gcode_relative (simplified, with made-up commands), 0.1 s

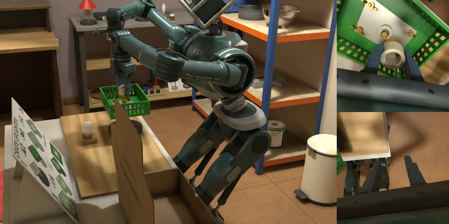R 379 -263 972, 1 0 -100, 11 -99 0, 44. L 420 30 942, 0 -1 -100, -33 94 -1, 38. Base. Camera 783 1568 1522, -31 -87 -39, -94 34 0

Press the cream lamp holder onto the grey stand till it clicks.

T2 G91 G1 X-0.6 Y-2.7 Z-0.2 A0.0 B0.0 C0.0 S27.6
